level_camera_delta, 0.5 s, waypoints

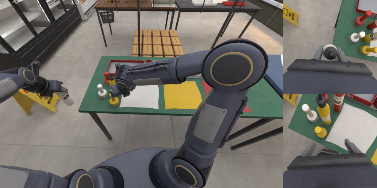R -107 500 398, -21 90 37, 88 2 47, 100. L -430 468 385, -5 88 48, 99 0 10, 45. Base. Head -13 52. Camera 650, 0 79 61, 100 0 0

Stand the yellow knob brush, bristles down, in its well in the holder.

R443514506512492505500 L498500500500500500497 B500500500
